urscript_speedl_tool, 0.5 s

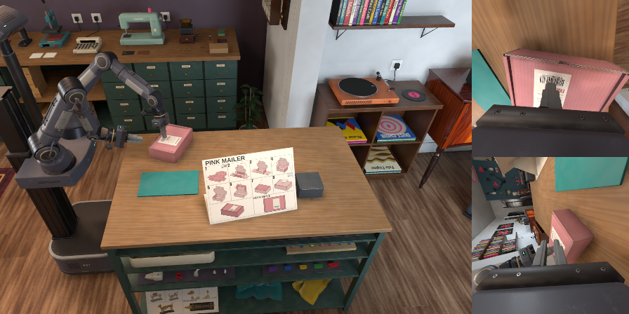R -494 1099 1391, 93 34 17, -33 94 -6, 13. L -389 1153 1498, 10 98 -14, 28 11 95, 0. Base. Camera 1249, 0 66 75, 100 -1 0

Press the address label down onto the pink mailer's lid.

speedl(in_tool([0.000, 0.000, 0.000, 0.00, 0.00, 0.00]), a=5) # right
rq_move(225) # right
speedl(in_tool([0.012, 0.005, 0.031, 0.00, 0.00, 0.00]), a=5) # left
rq_move(255) # left
set_base([0.000, 0.000, 0.000])
